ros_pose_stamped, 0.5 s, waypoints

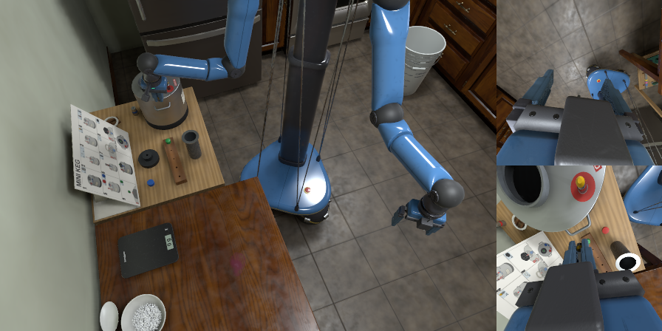R 241 -559 256, -15 -16 -98, -29 95 -11, 11. L 526 472 273, 0 0 -100, 0 -100 0, 94. Base. Camera 1033 118 1250, -50 -18 -85, -30 95 -3
right_pose: {position: {x: 0.2413, y: -0.5594, z: 0.2557}, orientation: {x: 0.144, y: -0.983, z: 0.069, w: 0.087}}
right_gripper: {position: 0.0113}
left_pose: {position: {x: 0.5256, y: 0.4723, z: 0.2731}, orientation: {x: 1.000, y: 0.000, z: 0.000, w: 0.000}}
left_gripper: {position: 0.0940}
base: {forward: 0.0000, left: 0.0000, turn_left: 0.000}

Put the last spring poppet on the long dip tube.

right_pose: {position: {x: 0.1261, y: -0.6087, z: 0.2945}, orientation: {x: 0.145, y: -0.980, z: 0.081, w: 0.106}}
right_gripper: {position: 0.0004}
left_pose: {position: {x: 0.5255, y: 0.4720, z: 0.2733}, orientation: {x: 1.000, y: 0.000, z: 0.000, w: 0.000}}
base: {forward: -0.0001, left: 0.0001, turn_left: 0.000}
